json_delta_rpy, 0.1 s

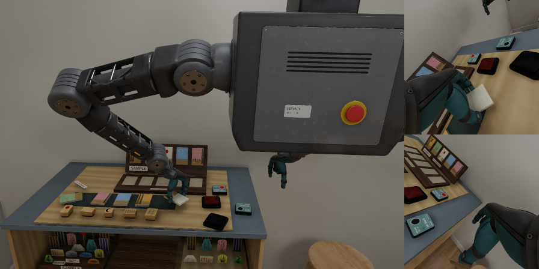R 394 -60 123, -1 0 -100, 94 34 -1, 53, tips 15 0 124, 15 93 125, 6 44 74, -10 40 66. L 344 333 60, 1 7 -100, -82 58 3, 52, tips 15 -14 124, 23 -81 126, 6 -81 125, -10 -42 56. Base. Camera -620 209 652, 95 3 -33, 4 -100 2

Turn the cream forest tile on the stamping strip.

{"right": {"grip": 0.56}, "left": {"position": {"x": 1.0, "y": 1.8, "z": 1.8}, "rotation": {"roll": -0.4, "pitch": 0.0, "yaw": 4.1}, "grip": 0.39}}
